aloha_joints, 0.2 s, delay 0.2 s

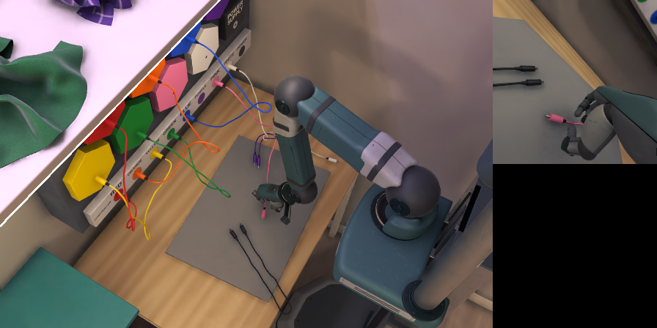R joints 11 75 124 -56 -8, 429 -60 38, 0 -9 -100, 100 -7 0, 12, tips 17 28 106, 18 66 107, 7 44 74. Torso joints 836. Base. Camera 95 682 1493, 27 -48 -83, -86 -51 1
[0.189, 1.301, 2.163, -0.977, -0.145, 0.12, 0.017, 0.028, 0.106, 0.018, 0.066, 0.107, 0.007, 0.044, 0.074, 0.836, 0.000, 0.000, 0.000]

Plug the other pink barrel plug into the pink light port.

[0.146, 1.374, 2.095, -0.981, -0.143, 0.12, 0.017, 0.028, 0.106, 0.017, 0.065, 0.108, 0.007, 0.044, 0.075, 0.836, 0.000, 0.000, 0.000]
